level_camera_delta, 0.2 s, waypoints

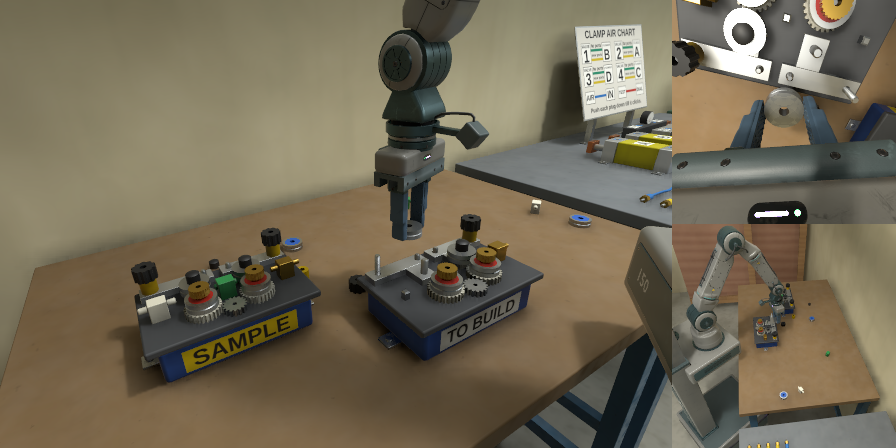R 96 243 508, 0 100 0, -65 0 -76, 39. Base. Camera 359, -2 42 91, 100 5 0

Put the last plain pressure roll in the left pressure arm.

R511490451500531500490 B500500500
